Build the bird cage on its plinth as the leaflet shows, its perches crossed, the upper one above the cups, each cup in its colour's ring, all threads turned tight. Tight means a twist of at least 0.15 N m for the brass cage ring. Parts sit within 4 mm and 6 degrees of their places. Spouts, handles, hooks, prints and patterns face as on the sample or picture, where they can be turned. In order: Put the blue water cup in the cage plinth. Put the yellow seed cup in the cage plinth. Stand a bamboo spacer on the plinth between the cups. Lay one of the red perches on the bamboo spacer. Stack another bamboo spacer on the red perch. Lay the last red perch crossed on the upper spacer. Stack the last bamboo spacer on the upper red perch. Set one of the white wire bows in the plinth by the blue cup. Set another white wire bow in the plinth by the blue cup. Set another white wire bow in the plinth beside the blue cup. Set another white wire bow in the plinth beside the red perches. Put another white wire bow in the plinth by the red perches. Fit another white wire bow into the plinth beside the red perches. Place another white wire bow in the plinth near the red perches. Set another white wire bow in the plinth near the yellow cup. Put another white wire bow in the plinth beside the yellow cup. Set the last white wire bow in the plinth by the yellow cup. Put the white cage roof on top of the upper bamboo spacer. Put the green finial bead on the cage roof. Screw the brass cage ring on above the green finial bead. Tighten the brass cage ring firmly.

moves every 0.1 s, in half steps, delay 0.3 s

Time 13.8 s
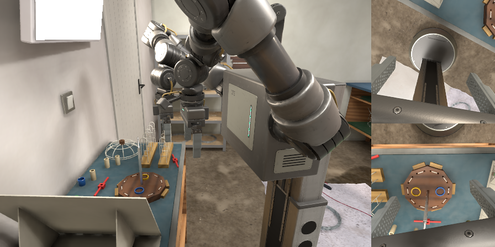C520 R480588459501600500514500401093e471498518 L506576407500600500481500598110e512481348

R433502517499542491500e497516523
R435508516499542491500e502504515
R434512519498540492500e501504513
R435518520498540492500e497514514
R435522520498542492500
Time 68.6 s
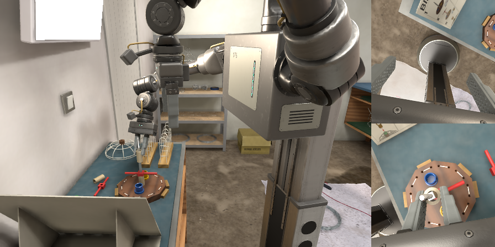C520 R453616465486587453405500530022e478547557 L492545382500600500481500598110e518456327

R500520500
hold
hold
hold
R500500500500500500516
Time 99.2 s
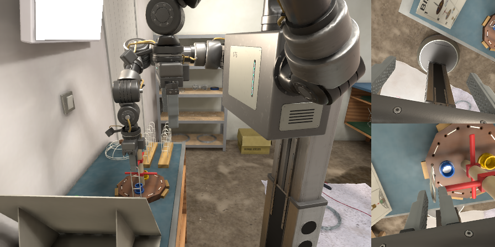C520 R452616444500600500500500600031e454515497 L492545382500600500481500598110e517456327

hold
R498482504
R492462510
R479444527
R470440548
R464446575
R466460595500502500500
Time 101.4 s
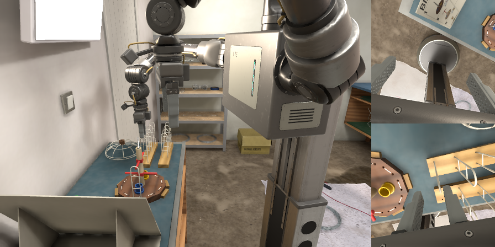C520 R449615516500600500504500600032e475513560 L492545382500600500481500598110e517456327

hold
hold
hold
hold
R500498500500502500468
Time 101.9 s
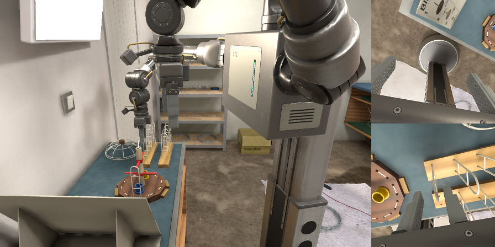C520 R448618516500600500504500600032e475515560 L492545382500600500481500598110e517456327

hold
hold
hold
R500500500
hold
hold
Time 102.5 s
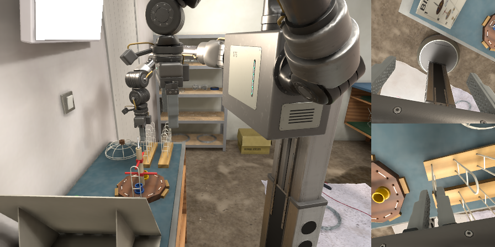C520 R448618516500600500505500600003e475515560 L492545382500600500481500598110e517456327

hold
R501480497
R500460493501502502500
R498438478500508500500
R497428460500514500500
R493428434500520500500e475458462
R488438414500524500500e461458439
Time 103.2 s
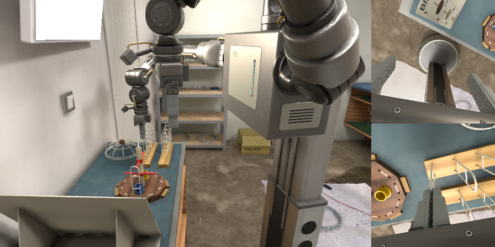C520 R448613515500600500506500600003e475512560 L492545382500600500481500598110e517456327

R483450401500528500500e454464423
R478454397500528500500
R477460395499528498500
R475466396499526498500
R476476393500526500500
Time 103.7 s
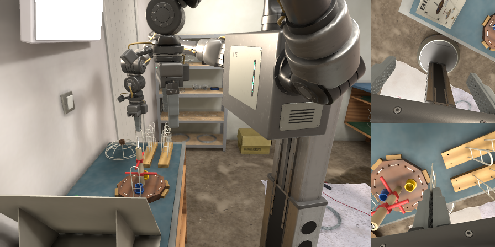C520 R446598497500600500525500597003e467503545 L492545382500600500481500598110e517456327

R479484391500526500500
R485500390500528500500e469502397
R490518394500528500500e474512402
R496540404498524501500
R502558417498522501500
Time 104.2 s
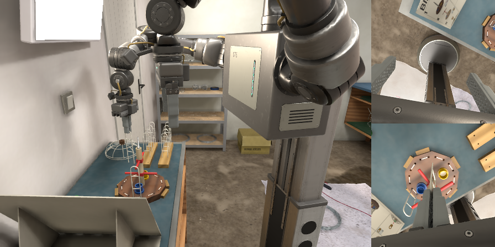C520 R440591471501600500546500589003e458501522 L492545382500600500481500598110e517456327

R503568442498516501500
R503566463500510500500
R501550483
R502530492
R502514499
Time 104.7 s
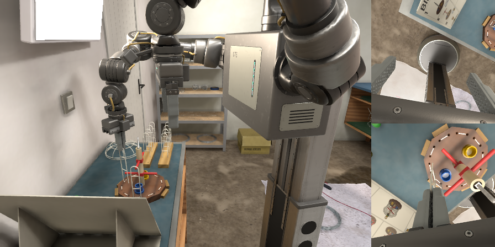C520 R440603451501600500562500579003e454511504 L492545382500600500481500598110e517456327

hold
hold
hold
hold
R497508499499498503500
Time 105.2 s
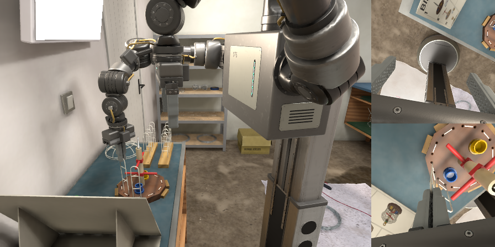C520 R440609449500600500562500578003e454514502 L492545382500600500481500598110e517456327

R497516499
R500524500499496503500
R500526500
R500526500500496500500
R500520500500496500500
R500514500500496500500
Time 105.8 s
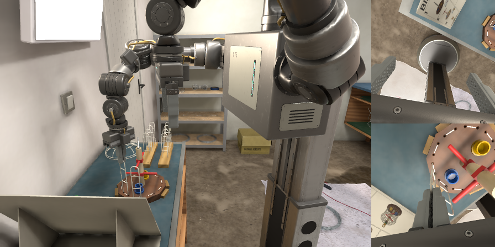C520 R440612449499600499561501579003e454517502 L492545382500600500481500598110e517456327

R500510500500496500500
hold
hold
hold
R498500501500500500500
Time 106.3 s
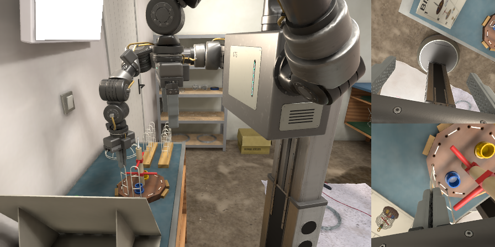C520 R440616449499600499559501581003e454519502 L492545382500600500481500598110e517456327

hold
hold
R500500500
R500500500500500500529
hold
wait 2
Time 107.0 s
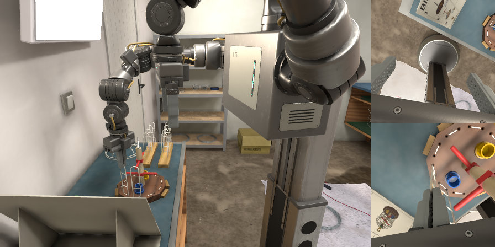C520 R440616449499600499559501581003e453519502 L492545382500600500481500598110e517456327

hold
hold
hold
hold
hold
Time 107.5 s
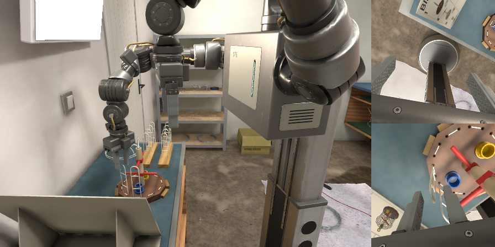C520 R440616449499600499559501581032e453519502 L492545382500600500481500598110e517456327

hold
R502500499500498500468
hold
R503500501
hold
hold
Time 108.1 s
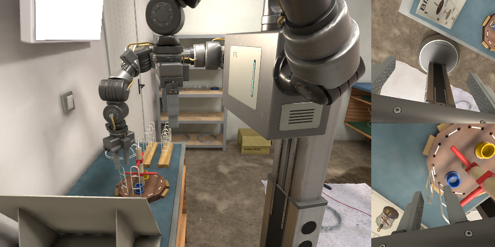C520 R440616449499600499559501581021e453519502 L492545382500600500481500598110e517456327

hold
R500498500
R500496500
R500498500
R500500500
R500502500
R502504499
hold
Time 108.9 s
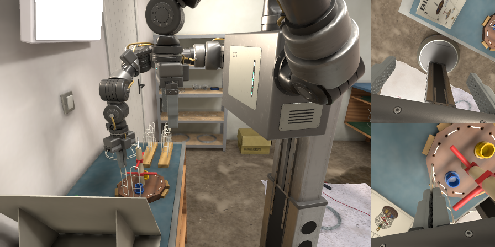C520 R440616449500600499559501581003e454519502 L492545382500600500481500598110e517456327

R500504500
R500504500500498500500
hold
hold
R500500500500500500500
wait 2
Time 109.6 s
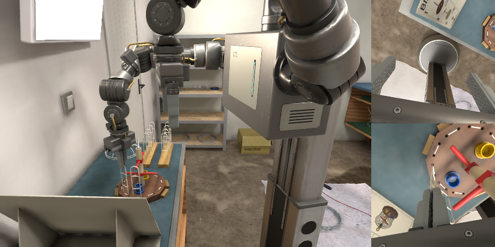C520 R440616449499600499559501581003e454519502 L492545382500600500481500598110e517456327

hold
R500500500500500500529
hold
hold
hold
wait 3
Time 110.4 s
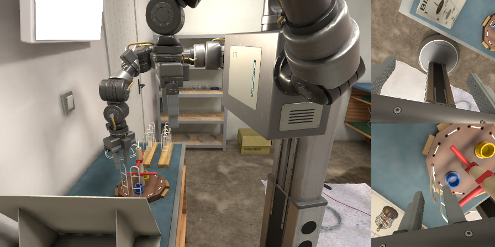C520 R440616449499600499559501581032e453519502 L492545382500600500481500598110e517456327

hold
R500482504500496500500
R499464514500494500500
R500444535500488500500
R505440560500484500500
R512446586500480500500
R522462603500478500500
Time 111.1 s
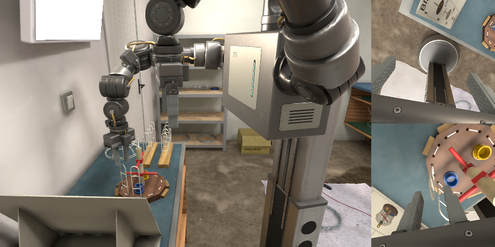C520 R440610452499600499555501583032e454514505 L492545382500600500481500598110e517456327

R532476611502476499500
R539484612502474499500e534476608
R547490609502474499500
R552496606502476499500
R557502606502476499500
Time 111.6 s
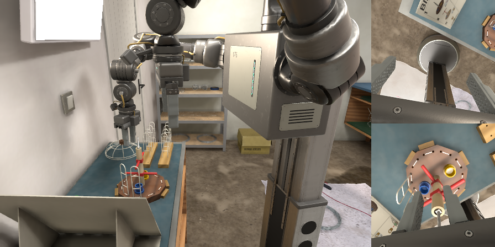C520 R445601476499600500538501592032e459507530 L492545382500600500481500598110e517456327

R557504603499476498500
R557508603499476498500
R559514602502476499500
R559520602502478499500e575516586
R556526597502482499500
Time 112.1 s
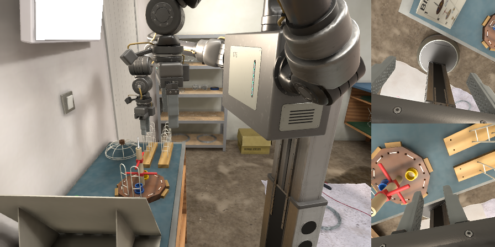C520 R459601502500600499518501598032e473507556 L492545382500600500481500598110e517456327

R547538591500488500500
R538550580500492500500
R526558559
R513556534
R504542514
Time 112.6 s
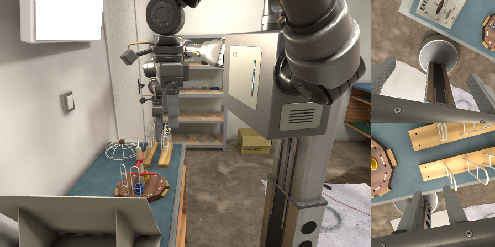C520 R471609525500600499504501600032e492514576 L492545382500600500481500598110e517456327

R499524503e503518501
R499510498e503514501
hold
hold
hold
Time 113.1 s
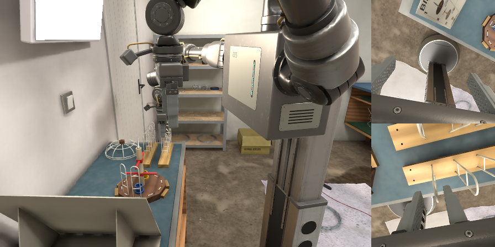C520 R473618529500600500504500600032e495520578 L492545382500600500481500598110e518456327

hold
R500498500500500500468
R502498499
hold
hold
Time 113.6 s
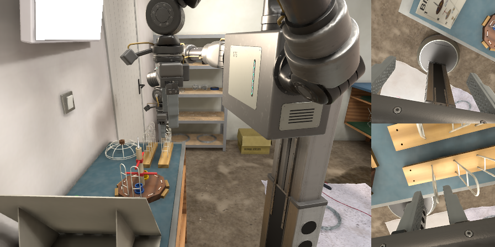C520 R473618530500600500504500600030e495520578 L492545382500600500481500598110e517456327

hold
hold
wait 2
R499480498
R499458494500498500500
R497438476500492500500
